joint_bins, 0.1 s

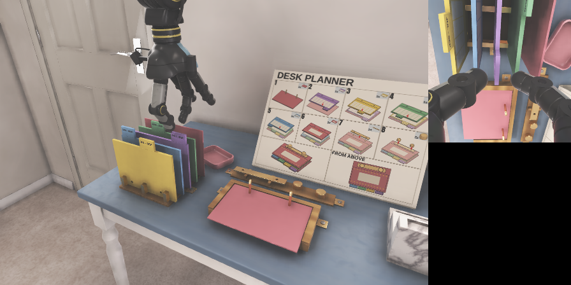R joints 12 36 8 108 -7 34 -10, 705 -62 204, 5 1 -100, 98 18 5, 26, tips 0 -26 176, 30 119 162, 0 23 178, -30 119 162. Torso joints 562. Base. Camera 293 -522 450, 68 57 -46, 63 -77 -2

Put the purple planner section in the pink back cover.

128 128 128 128 128 128 128 44 128 128 128 128 127 129 128 128 128 128 127 129 128 128 128 128
